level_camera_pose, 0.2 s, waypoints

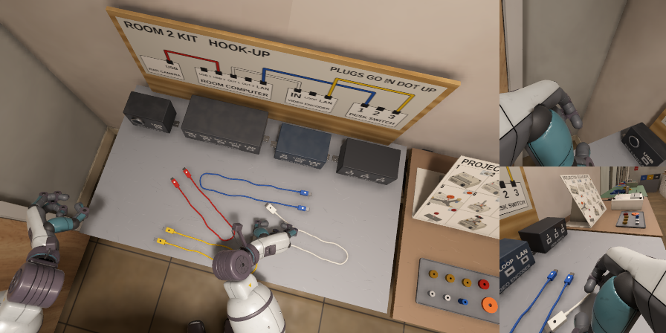R 85 1098 121, 7 81 58, 99 1 -13, 22, tips 24 29 134, 25 88 135, 8 54 93. L -476 881 160, 34 69 64, 89 0 -47, 14, tips 24 -34 134, 26 -82 136, 9 -55 93. Base. Camera 1160, 0 96 28, 100 0 0
R521775280507581558599501487022t500500500i500500500m500500500 L381720290534569564589500453014t500500500i500500500m500500500 B500500500

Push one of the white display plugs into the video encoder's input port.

R522775280505581558600501491016t500504500i500495500 L381720290534569564589500453013t500500499
